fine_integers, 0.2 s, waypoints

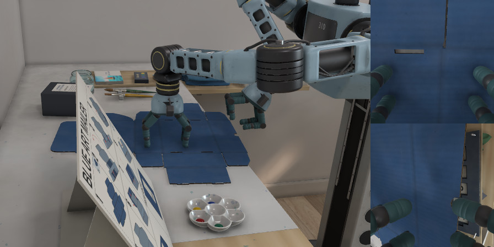R 338 25 37, 59 0 -81, -81 0 -59, 34, tips 19 -25 110, 19 25 109, -19 25 109, -19 -25 110. L 539 99 21, 0 0 -100, 100 0 0, 84, tips 19 50 131, 19 -50 132, -19 -50 132, -19 50 132. Base. Camera 623 1107 486, -12 -92 -38, -99 11 5
33793,2464,3679,-18677,18575,-6017,3368,1858,-2505,10977,1857,2483,10945,-1857,2482,10945,-1857,-2487,10982,53904,9864,2140,-22189,-22237,57,8375,1858,5042,13071,1857,-4953,13164,-1857,-4959,13163,-1857,4963,13161,0,0,0

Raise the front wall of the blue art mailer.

33782,2465,3680,-18677,18574,-6017,3424,1858,-2498,10998,1857,2554,11006,-1857,2554,11006,-1857,-2522,11005,53914,9881,1556,-22191,-22237,54,8398,1858,5047,13066,1857,-4990,13160,-1857,-4990,13159,-1857,4995,13157,0,7,2
